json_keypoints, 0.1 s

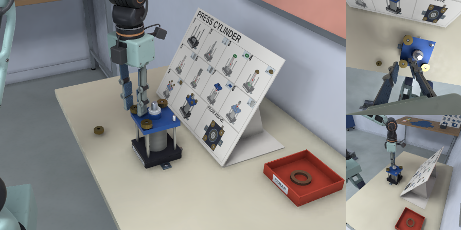R 350 328 941, 0 0 -100, 62 -78 0, 34. Base. Camera 256 -566 1474, 17 83 -54, 98 -21 -1
{"arm": {"points": [349.9, 327.7, 1061.4, 333.0, 348.9, 941.5, 366.4, 307.0, 941.4]}, "base": [0.0, 0.0, 0.000]}

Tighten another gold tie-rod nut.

{"arm": {"points": [350.0, 327.9, 1061.4, 324.9, 337.9, 941.5, 374.6, 317.9, 941.4]}, "base": [0.0, 0.2, 0.000]}
